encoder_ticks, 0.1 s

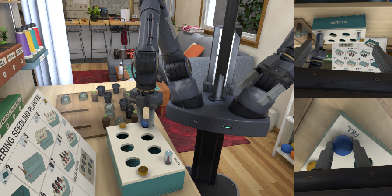R joints -2 19 -3 112 -24 52 25, 404 -243 964, -1 0 -100, 17 99 0, 34. L joints -2 -2 8 118 23 47 -72, 386 87 1123, 28 -62 -73, 91 40 0, 110. Torso joints 527. Base. Camera 1045 -21 1364, -86 -29 -41, -33 94 2
2020,2259,2011,3324,1770,2640,2331,34,2021,2020,2138,3387,2306,2581,1229,110,527,0,0,2048

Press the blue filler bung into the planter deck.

2023,2266,2008,3329,1767,2627,2331,0,2021,2020,2138,3387,2307,2582,1229,110,527,0,0,2048
